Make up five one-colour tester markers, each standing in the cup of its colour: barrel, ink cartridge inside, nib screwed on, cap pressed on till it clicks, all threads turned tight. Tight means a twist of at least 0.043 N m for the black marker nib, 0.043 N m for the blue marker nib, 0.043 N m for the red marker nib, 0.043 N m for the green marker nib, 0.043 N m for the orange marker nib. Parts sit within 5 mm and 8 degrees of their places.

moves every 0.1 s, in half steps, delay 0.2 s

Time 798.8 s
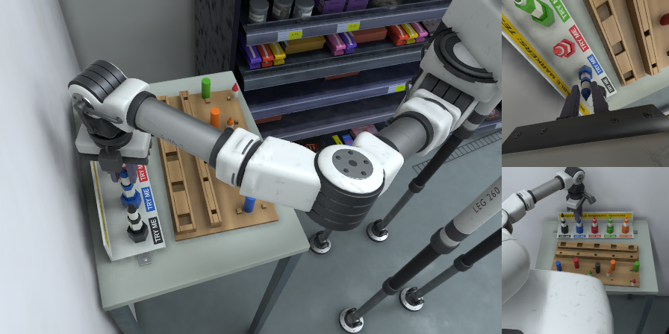C556 R456673352500600500599500515022e539614315

R500500500499384502500
R501500498500392500487
R500500500500434500500
R500500500500488500500
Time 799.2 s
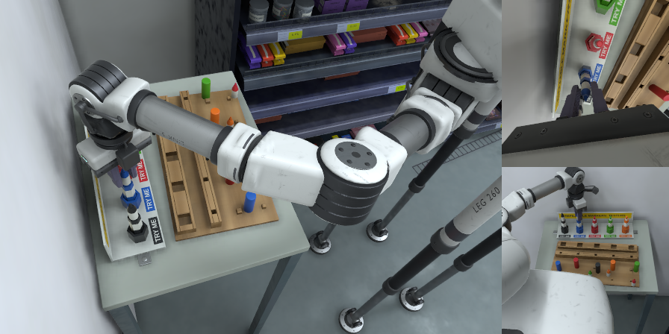C556 R456673352500600500556500583022e540611316

R500500500500546500500
R500500500500590500500
R500500500500610500500
R500500500501614498500
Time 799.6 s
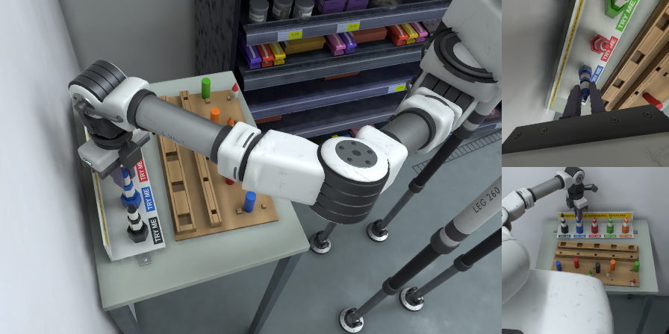C556 R456673352500600500574500568016e540612316

R500500500501614498500
R500500500501616498500
R500500500500616500500
R500500500500614500500
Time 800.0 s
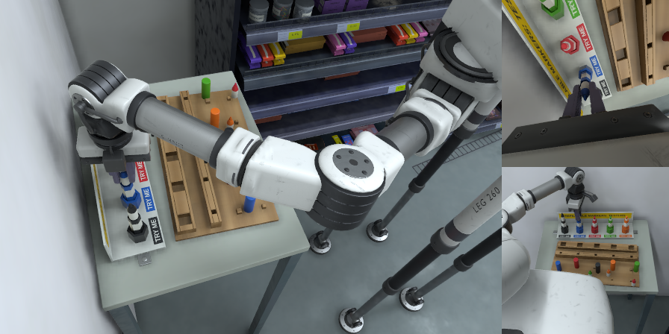C556 R456673352500600500600500491016e539615315

R500500500500614500500
R500500500501614498500
R500500500501614498500
R500502500500614500500
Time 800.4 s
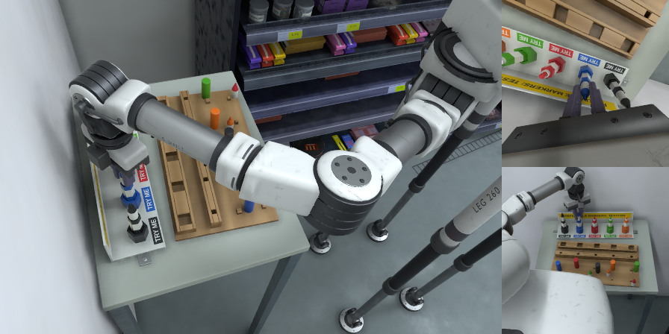C556 R456673352500600500560501420016e539618314

R500502500500614500500
R500500500500606500510
R500500500498566499506
R500500500498514499500
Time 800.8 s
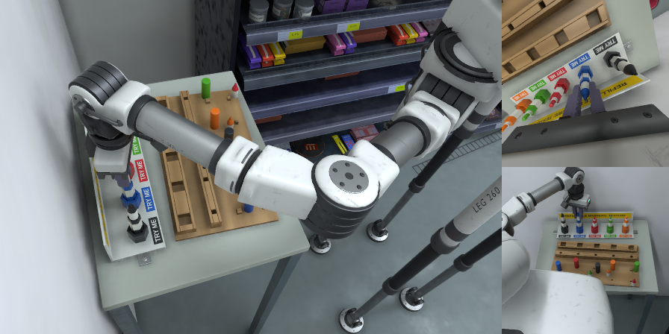C556 R456673352500600501484501401016e539620314

R500500500500454500500
R500500500500410500500
R501500498499390502500
R500500500499386502500
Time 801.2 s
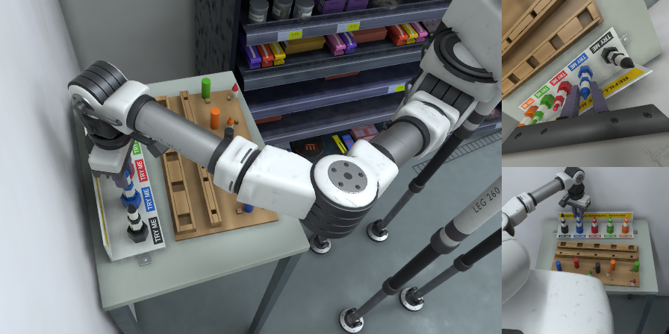C556 R456673352500600500507500400022e539619314

R500500500500386500500
R500500500500386500500
R500500500500386500500
R500500500500386500500
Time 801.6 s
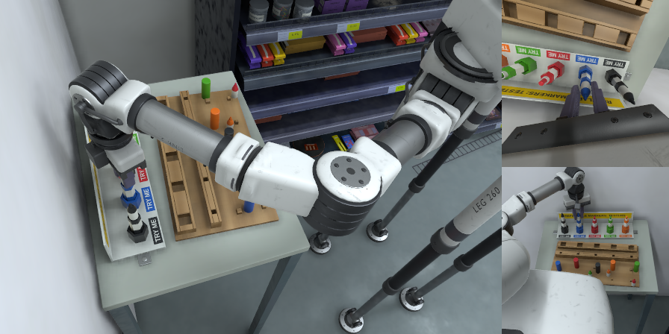C556 R456673352500600500578500437022e539617315

R500500500500384500500
R500500500500384500500
R500500500500386500500
R500498500499386502500
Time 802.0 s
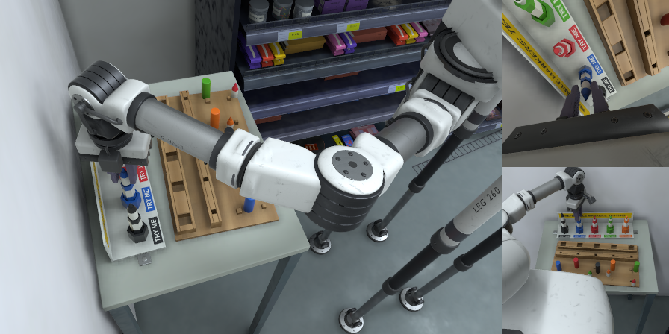C556 R456673352500600500599500516022e539615315

R500500500499386502500
R500500500500394500500
R500500500500432500500
R500500500500474500500
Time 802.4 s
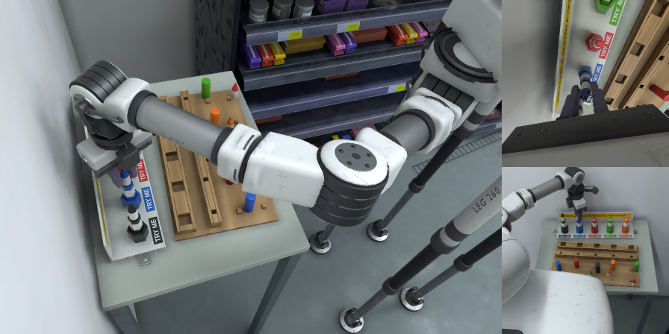C556 R456673352500600500557500582022e540612316

hold
R500500500500500500500
hold
R500500500500500500486
R500500500500504500500
R500500500500514500500
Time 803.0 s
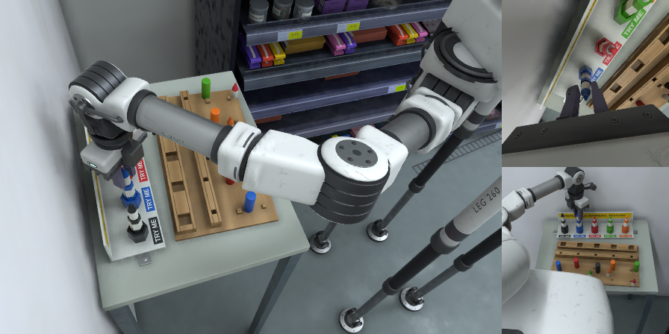C556 R456673352500600500547500589022e540611316

R500500500500550500500
R500500500500588500500
R500500500501610498500
R500500500501614498500
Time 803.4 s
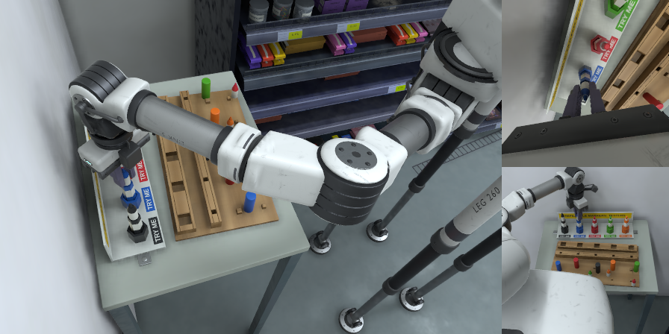C556 R456673352499600500574500567016e540612315

R500500500500614500500
R500500500500614500500
R500500500500614500500
R500502500501616498500
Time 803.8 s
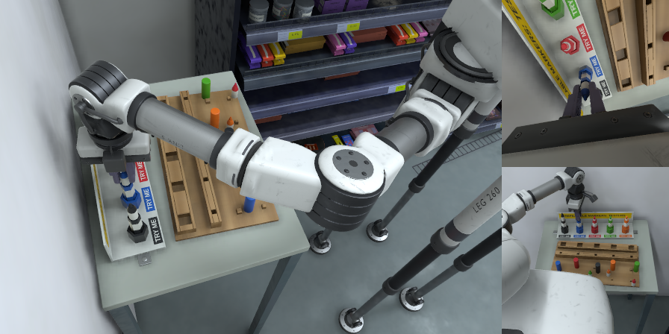C556 R456673352500600500600500491016e539615315

R501502498500616500500
R500500500500614500500
R500500500498614499500
R498500499498614499500
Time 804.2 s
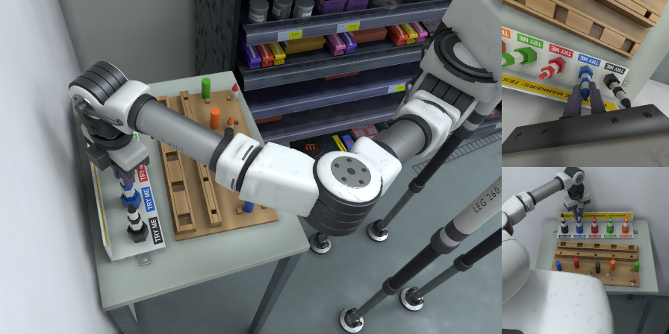C556 R456673352499600501560501420016e539618314

R498500499500614500500
R500500500500606500510
R500500500500566500506
R500500500500514500500
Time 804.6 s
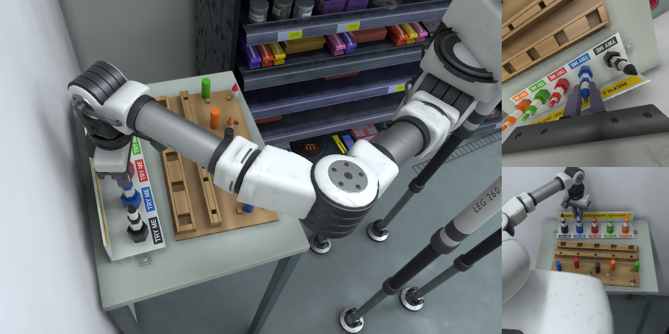C556 R456673352500600500484500401016e539620314

R500500500499454502500
R500500500497410500500
R500500500498390499500
R498500499500386500500
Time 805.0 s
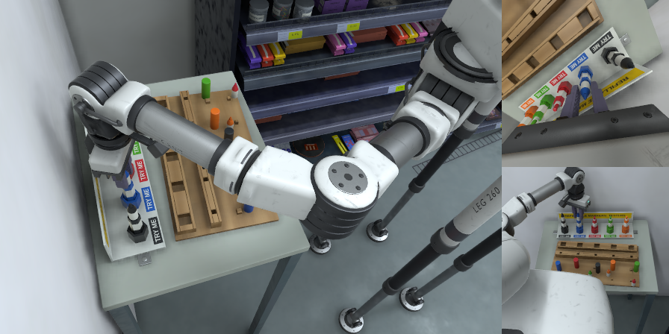C556 R456673352500600500507500400022e539619314

R500500500499386502500
R501500498499386502500
R500500500500386500500
R500500500500384500500
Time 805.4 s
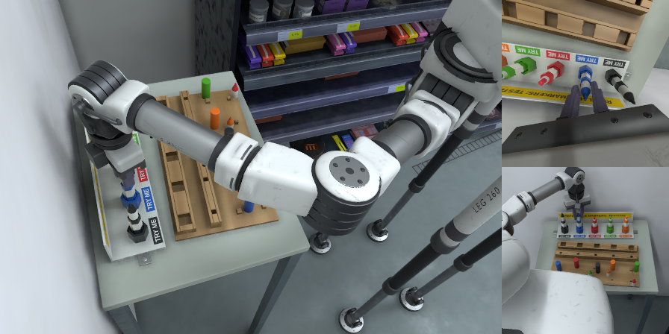C556 R456673352500600500578500437022e539617315

R500500500500384500500
R500500500499386502500
R500500500499386502500
R502500501500386500500
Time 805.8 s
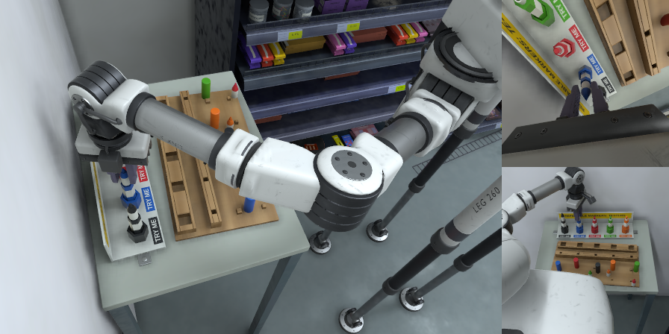C556 R456673351500600500599500516022e539615315

R500500500500386500500
R500500500500394500487
R500500500500434500500
R500500500500486500500
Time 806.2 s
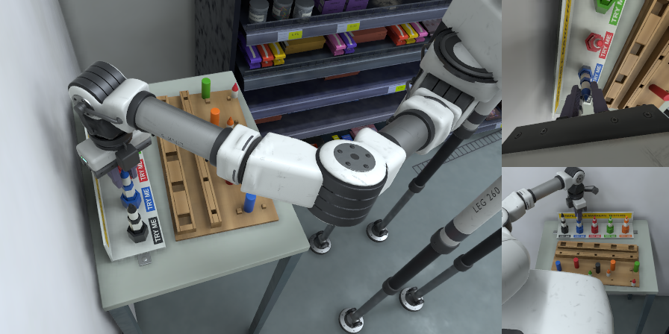C556 R456673352500600500557500582022e539612316

R500500500500546500500
R500500500500590500500
R500500500500610500500
R500500500500614500500
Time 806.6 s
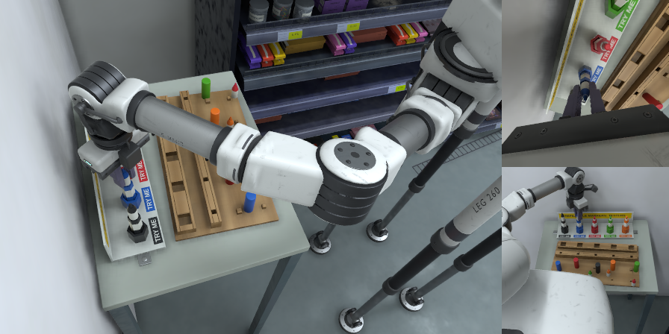C556 R456673352500600500574500568016e539613316

R500500500500616500500
R500500500501616498500
R498500499501614498500
R500500500501614498500
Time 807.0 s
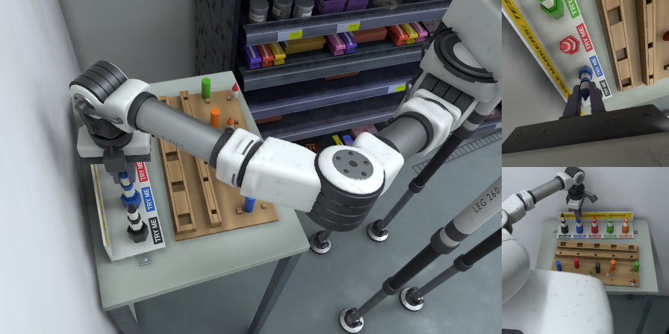C556 R456673352500600500600500491016e539616315

R500500500500614500500
R500500500500614500500
R501500498500614500500
R500502500500614500500
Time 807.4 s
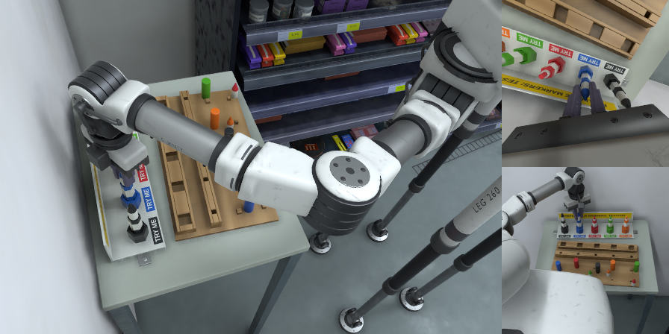C556 R456673352500600500560500420016e539618315

R500502500500614500500
R498500499500608500500
R498500499500570500500
hold
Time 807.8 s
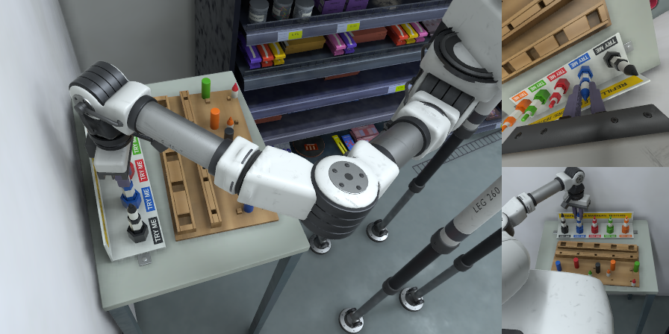C556 R456673352500600500484500401016e539620314

R500500500
hold
R500500500500500500510
R500500500500498500506
R500500500500488500500
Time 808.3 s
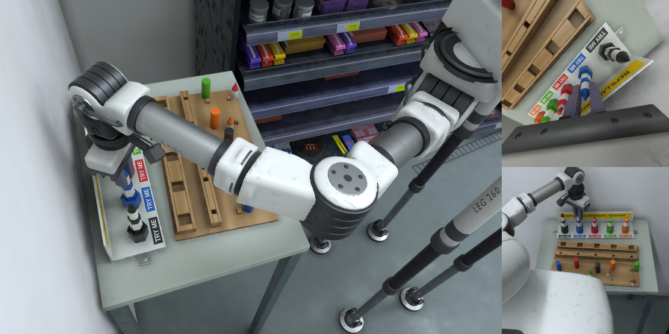C556 R456673352500600500472500404016e539620314

R500500500498450499500
R500500500498410499500
R500500500499390502500
R500500500499386502500
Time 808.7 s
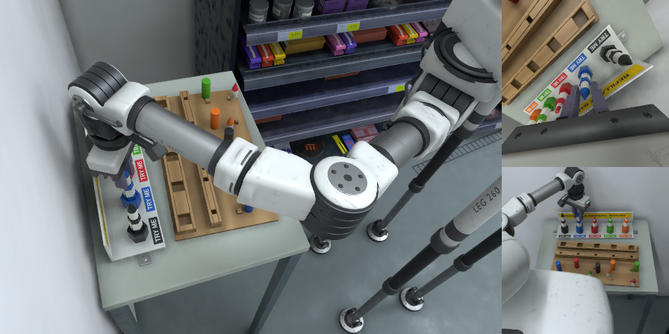C556 R456673352500600500496500400022e539619315

R500500500500384500500
R500500500500384500500
R500500500500386500500
R500500500500386500500
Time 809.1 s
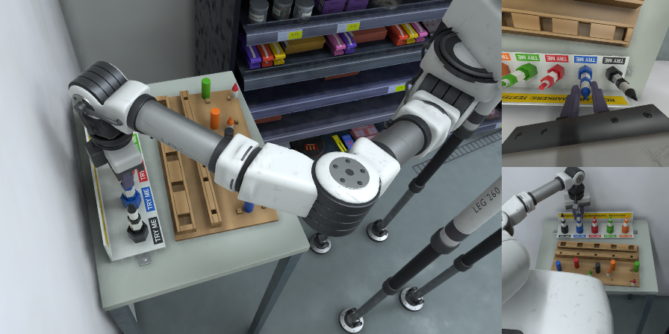C556 R456673352500600500571500430022e539617315

R500500500499386502500
R500500500499386502500
R501500498500386500500
R500500500500386500500
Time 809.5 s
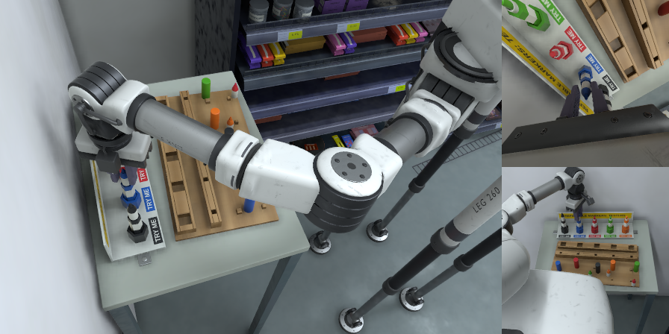C556 R456673352500600500600500505022e539615315

R500500500500386500500
R502500501500394500486
R500498500500434500500
R500500500500486500500
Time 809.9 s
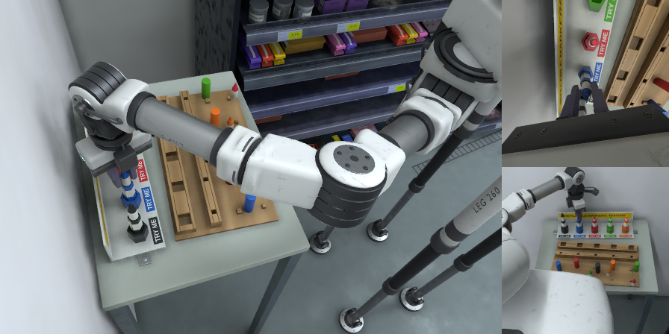C556 R456673352500600500564500577022e540612316

R500500500500546500500
R500502500500590500500
R500502500500610500500
R500502500500614500500
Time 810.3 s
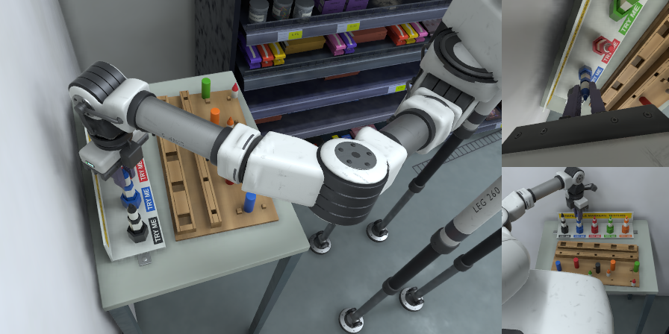C556 R456673352500600500567500574016e540613315

R500502500500614500500
R498502499501614498500
R498502499501614498500
R500502500500614500500
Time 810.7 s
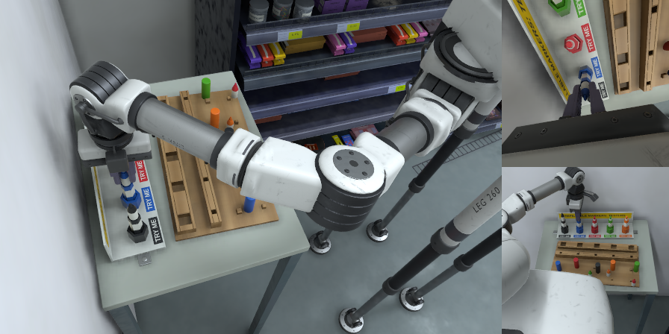C556 R456673352499600500600501502016e539616315

R500502500500616500500
R500502500500616500500
R498502499500614500500
R498502499500614500500
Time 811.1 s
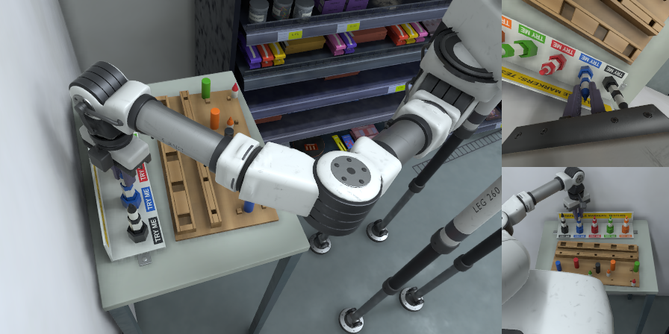C556 R456673352500600500568500427016e539618314

R498502499500614500500
R500502500500606500510
R500502500499566502507
R500502500499514502500
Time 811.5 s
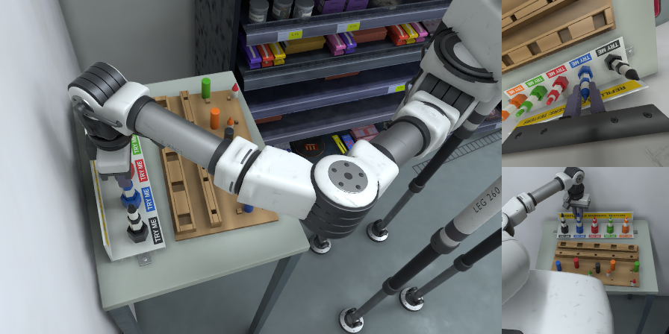C556 R456673352500600501493501400016e539620314

R498500499497454500500
R498500499498410499500
R500500500500390500500
R500500500500386500500
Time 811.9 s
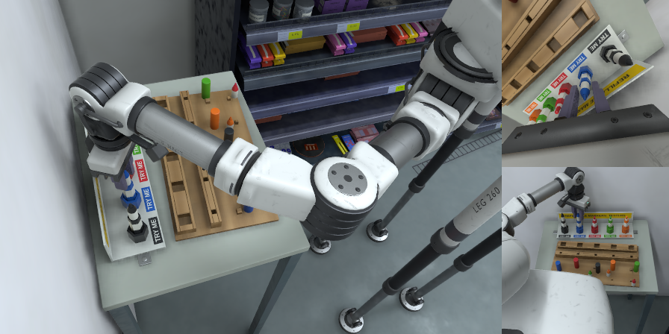C556 R456673352500600500496500400023e539620315

R500498500499386502500
R500500500499386502500
R503500500500386500500
R500500500500384500500
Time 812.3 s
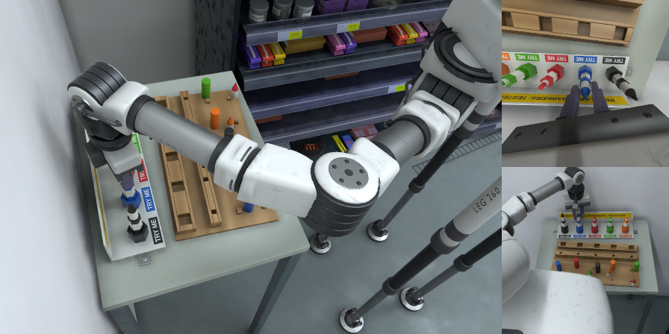C556 R456673352500600500571500429023e539618315

R500498500500384500500
R500500500500386500500
R500500500500386500500
R500500500499386502500
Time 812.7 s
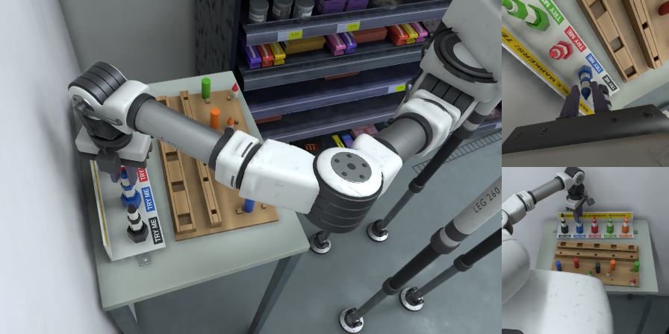C556 R456673352500600500600500505023e539615315

R500500500499386502500
R500500500500394500500
R500500500500432500500
R500500500500474500500
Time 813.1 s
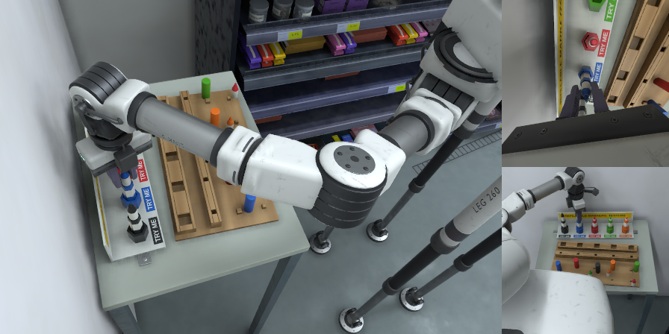C556 R456673351500600500564500577023e540612316

hold
R500500500500500500500
hold
R500500500500500500486
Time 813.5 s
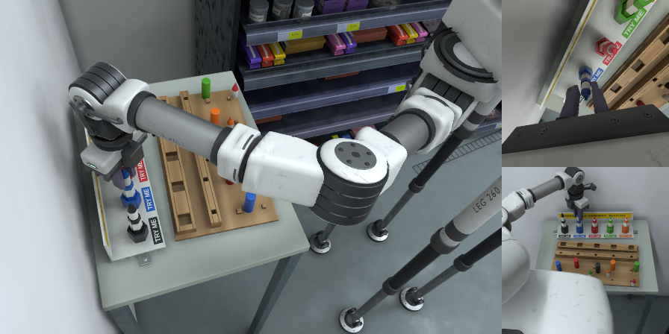C556 R456673352500600500547500588023e540612316

R500500500500502500500
R500500500500512500500
R500500500500546500500
R500500500500580500500
R500500500500596500500
R500500500500598500500
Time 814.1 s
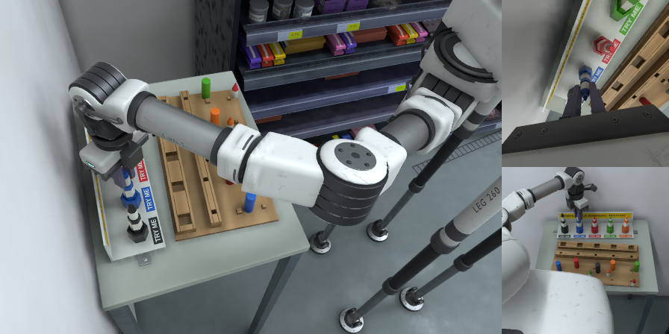C556 R456673352500600500565500576016e540613315

R500500500500600500500
R500500500501600498500
R500500500501600498500
R500500500500600500500
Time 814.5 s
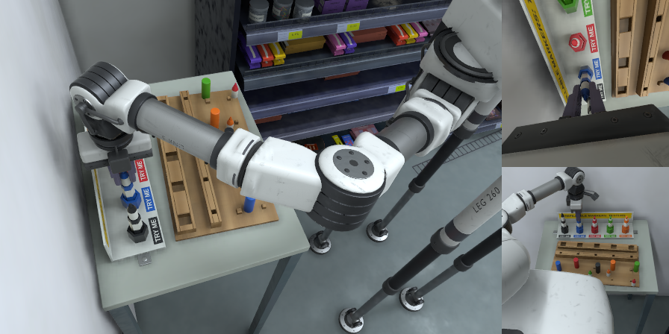C556 R456673352499600500599501514016e539616315

R501500498500600500500
R500500500500600500500
R500500500500600500500
R500502500500600500500
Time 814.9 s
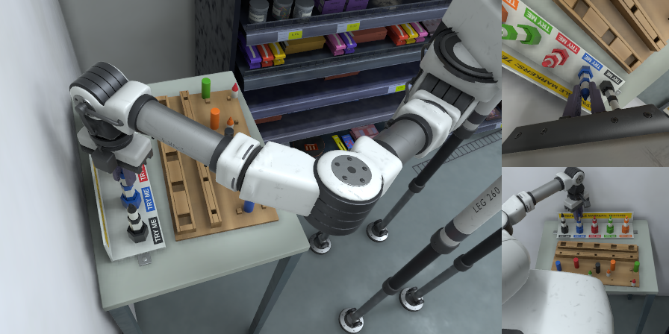C556 R456673352500600500584501445016e539618314

R500502500498602499500
R500502500498596499500
R500500500501560498500
R501500498501524498500
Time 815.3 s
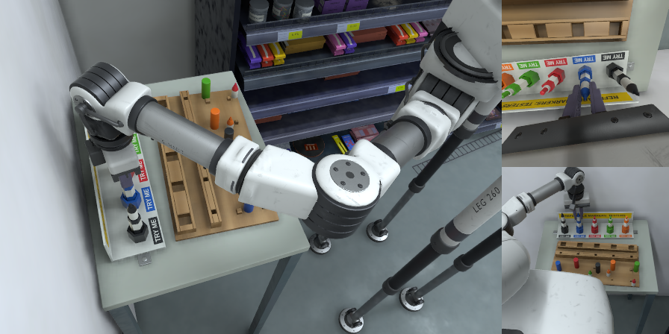C556 R456673352500600500526500403016e539619314

hold
hold
R500500500499500502512
hold
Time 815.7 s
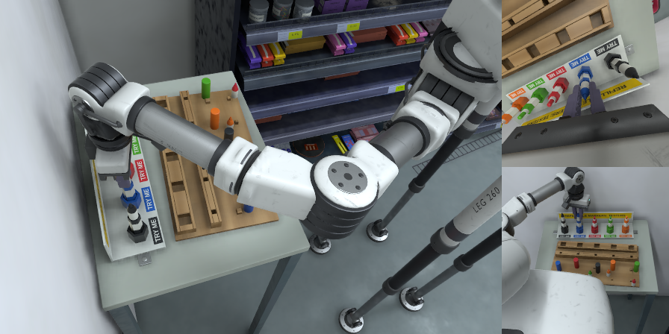C556 R456673352500600500508500400016e539620314

hold
hold
hold
hold
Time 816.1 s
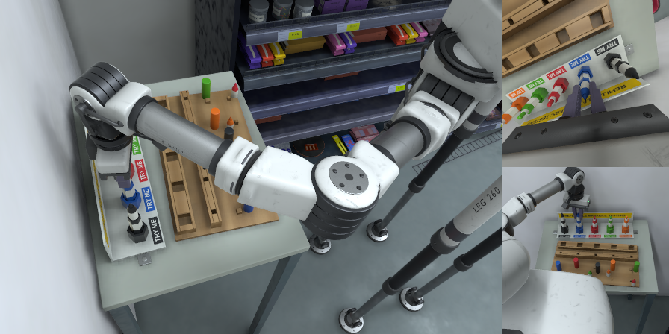C556 R456673352499600500508500400028e539620314

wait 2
R500484500500492500500
R502466501500484500500
R507446505500474500500
R514434508500466500500
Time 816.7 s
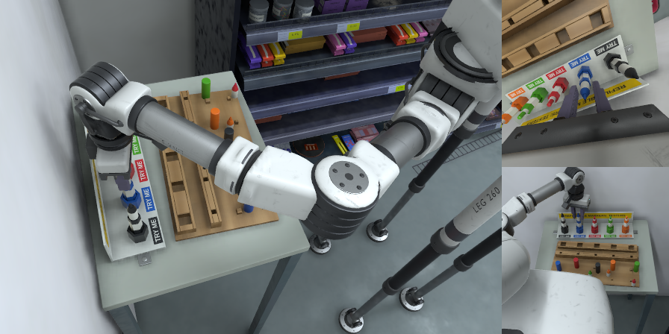C556 R456671352499600500512500401028e539618314

R524430514500462500500
R535436520501462498500
R548450529501462498500
R556466535498462499500
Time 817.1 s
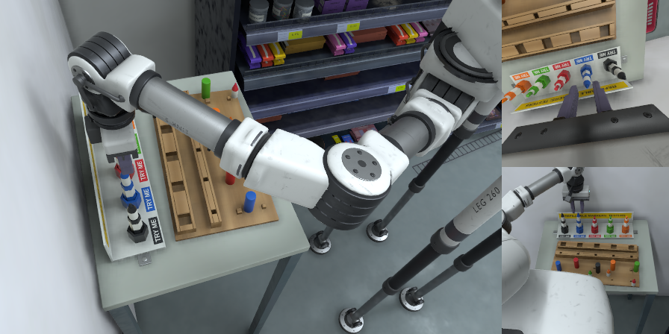C556 R460658354499600500536500407028e542610314

R563484539498462499500
R564498540500462500500
R564512540500462500500
R564518540500462500500
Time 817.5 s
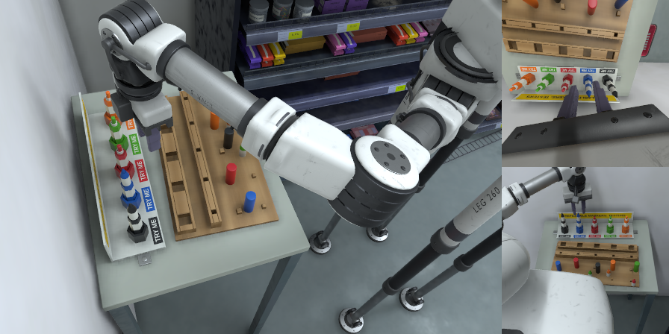C556 R472652361500600499560500420028e548605311

R563524539501462498500
R561530538503460500500
R560534537500460500500
R558536536500462500500
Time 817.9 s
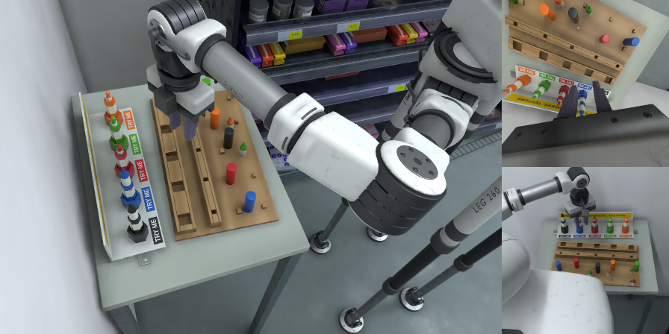C556 R486656369500600500580500440028e553603308

R557538537500462500500
R556540535501462498500e504522488
R555542534501462498500e498530489
R553546532502462501500
